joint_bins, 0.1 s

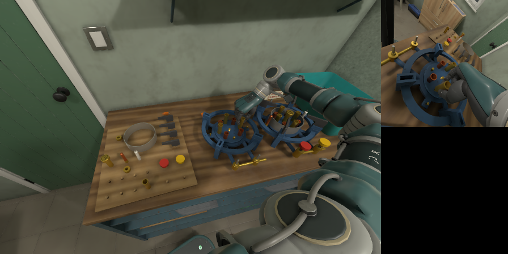R joints 54 84 -61 76 126 -85 -95, 419 -466 104, 0 1 -100, 12 99 1, 5, tips 15 32 124, 16 60 125, 6 45 63, -11 43 56, -22 42 51. Torso joints 723. Base. Head -28 48. Camera 122 -43 583, 59 -31 -75, -47 -88 0

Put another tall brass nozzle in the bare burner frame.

127 128 128 129 128 129 128 0 128 128 128 128 128 128 128 128 128 128 128 128 128 128 128 128 128 128 128 128 128
